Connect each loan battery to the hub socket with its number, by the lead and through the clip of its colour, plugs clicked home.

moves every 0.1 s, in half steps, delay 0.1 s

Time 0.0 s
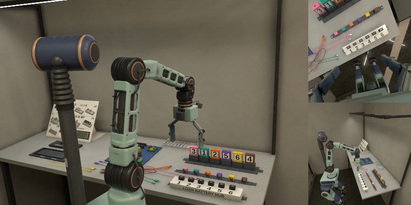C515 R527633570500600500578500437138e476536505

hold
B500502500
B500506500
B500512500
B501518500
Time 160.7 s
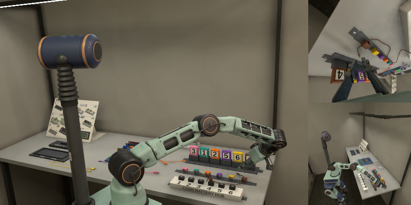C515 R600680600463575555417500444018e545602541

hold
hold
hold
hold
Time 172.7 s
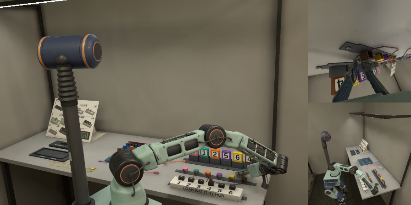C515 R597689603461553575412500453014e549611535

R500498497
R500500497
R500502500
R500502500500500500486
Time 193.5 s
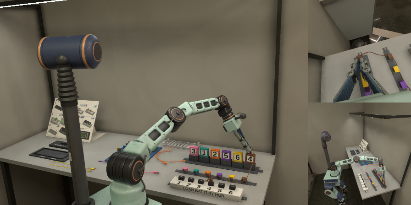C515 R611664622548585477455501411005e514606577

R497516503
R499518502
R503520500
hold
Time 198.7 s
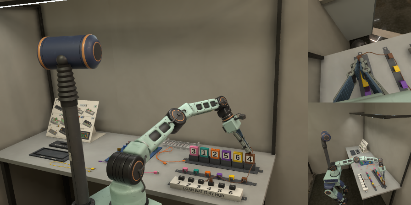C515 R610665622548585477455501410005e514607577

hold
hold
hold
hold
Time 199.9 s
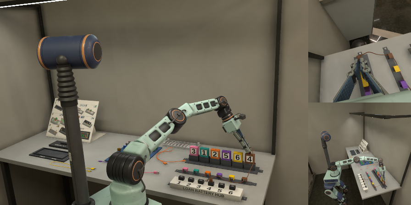C515 R610665622548585477455501410005e514607577

hold
hold
hold
hold
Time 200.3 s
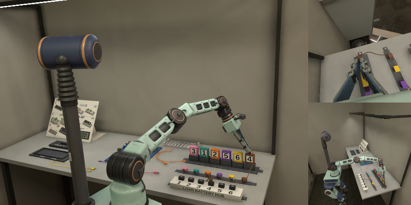C515 R610665622548585477455501410005e514607577

hold
hold
hold
hold
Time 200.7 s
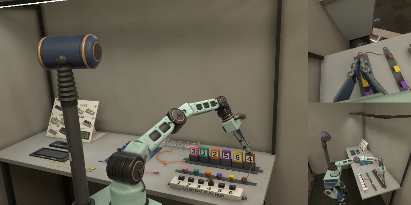C515 R610665622548585477455501410005e514607577

hold
hold
hold
hold
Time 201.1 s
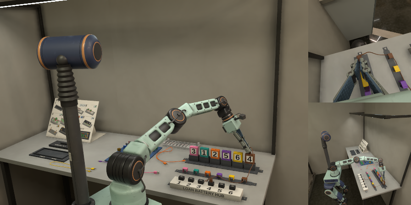C515 R610665622548585477455501410005e514607577

hold
hold
hold
hold
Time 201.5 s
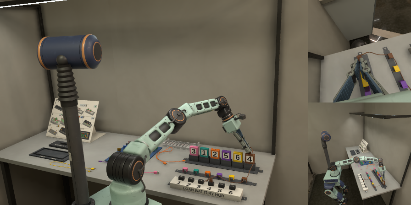C515 R610665622548585477455501410005e514607577

hold
hold
hold
hold
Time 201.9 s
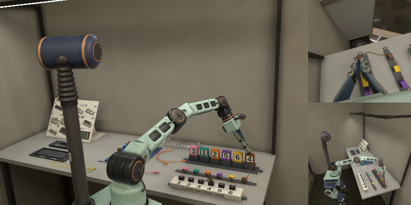C515 R610665622548585477455501410005e514607577

hold
R502514501
R503520500502500501500
R503524500
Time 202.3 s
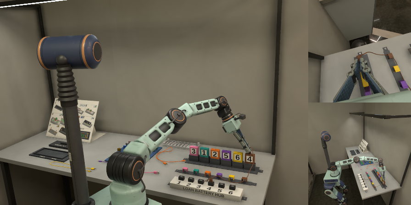C515 R610665622548584477455501410005e514607577

R503530500502500504500
R503530500502500510500
R504530498505500515500
R506530500508500518500
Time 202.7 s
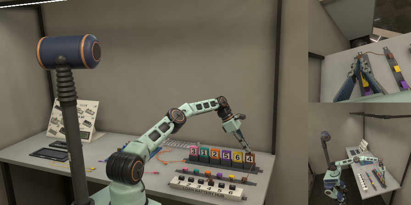C515 R611665622546586478456501410005e518608575

R504530498507500517500e563548462
R503530500500500506500e512518495
R500532500495502493500e454480531
R497532503492502485500
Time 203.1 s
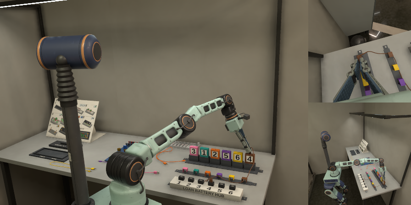C515 R611665622543588481456502410005e519609574

R497532503491500486500
R496532502492500491500
R497532503495500493500
R499530502500500506500
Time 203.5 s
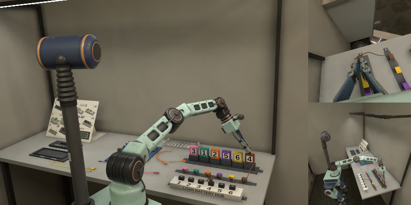C515 R611665622553581475456502410005e510607580

R503528500505500518500
R503528500507500517500
R500528500
R499522502
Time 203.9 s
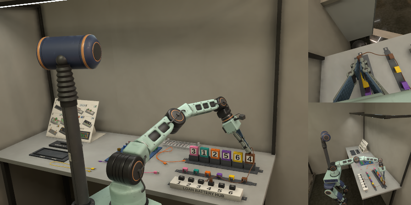C515 R611665622549584477456502410005e514607577

R499516502
R499510502
R499506502500500503500
hold
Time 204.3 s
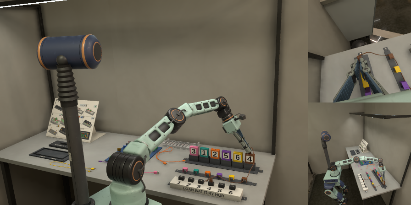C515 R611665622549584477456501410005e514607577

R497504500
hold
hold
hold
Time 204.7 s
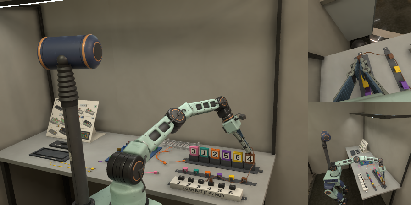C515 R611665622549584477456501410005e514607577

hold
hold
hold
hold
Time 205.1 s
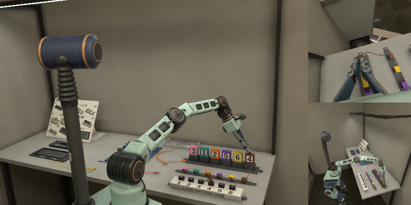C515 R611665622549584477456501410005e514607577

hold
hold
hold
hold
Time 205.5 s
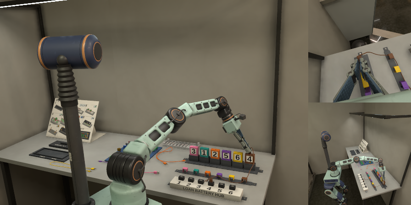C515 R611665622549584477456501410005e514607577

hold
hold
hold
hold
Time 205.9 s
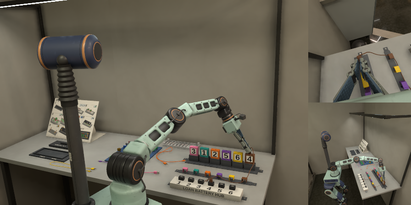C515 R611665622549584477456501410005e514607577

hold
hold
hold
hold
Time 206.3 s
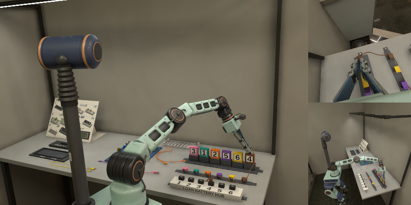C515 R611665622549584477456501410005e514607577

hold
hold
hold
hold
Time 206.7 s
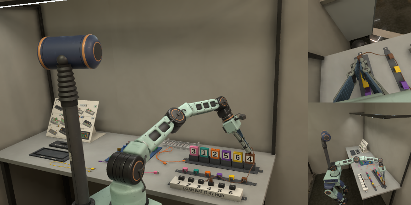C515 R611665622549584477456501410005e514607577

hold
hold
hold
hold
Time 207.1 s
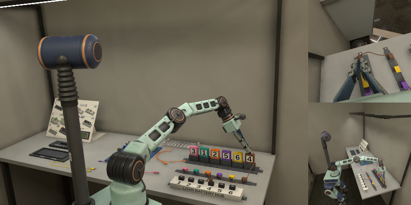C515 R611665622549584477456501410005e514607577

hold
hold
hold
hold
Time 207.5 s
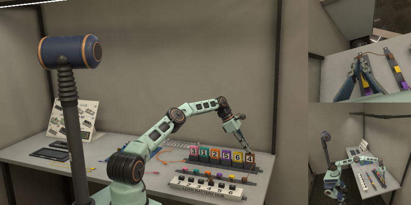C515 R611665622549584477456501410005e514607577

hold
hold
hold
hold
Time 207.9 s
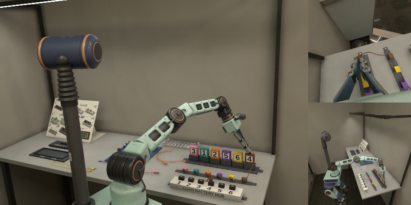C515 R611665622549584477456501410005e514607577

hold
hold
hold
hold
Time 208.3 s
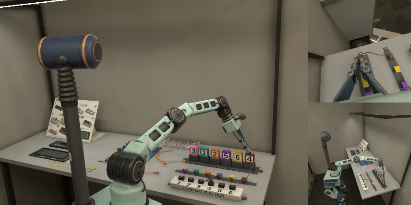C515 R611665622549584477456501410005e514607577

hold
hold
hold
hold
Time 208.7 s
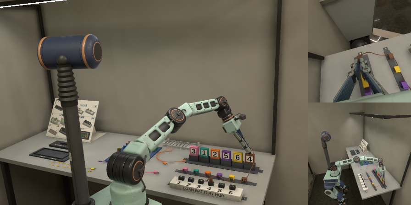C515 R611665622549584477456501410005e514607577

hold
hold
hold
hold
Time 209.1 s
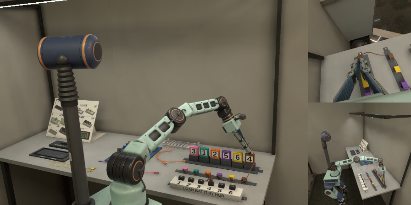C515 R611665622549584477456501410005e514607577

hold
hold
hold
R499504502500500503511
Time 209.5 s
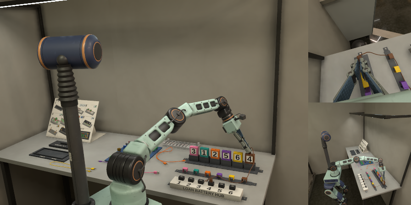C515 R611665622549584477456501410005e514607577

hold
R499504502500500500500
hold
R498498499
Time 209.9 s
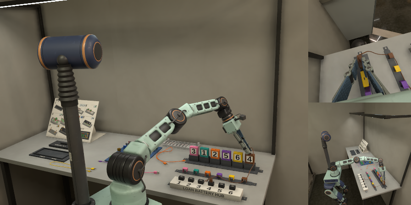C515 R611666622548585477456501410017e514607577

R497492500
R490482505
R485470508
R478458510
